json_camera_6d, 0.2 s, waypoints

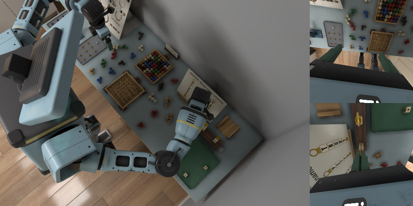R 196 43 1221, 3 33 94, -64 73 -24, 4. L -245 -309 1194, 3 33 94, 57 77 -29, 110. Base. Camera 1310, -3 -33 -94
{"right": {"position": [0.196, 0.043, 1.221], "rotation": [0.764, 0.601, -0.235, -0.644, 0.727, -0.238], "gripper": 0.004}, "left": {"position": [-0.245, -0.309, 1.194], "rotation": [0.818, -0.552, 0.165, 0.575, 0.767, -0.286], "gripper": 0.110}, "base": [0.000, 0.000, 0.000]}

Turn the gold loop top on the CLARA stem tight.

{"right": {"position": [0.196, 0.044, 1.221], "rotation": [0.355, 0.879, -0.318, -0.934, 0.344, -0.094], "gripper": 0.000}, "left": {"position": [-0.245, -0.309, 1.194], "rotation": [0.818, -0.552, 0.166, 0.575, 0.767, -0.286], "gripper": 0.110}, "base": [0.000, 0.000, 0.000]}
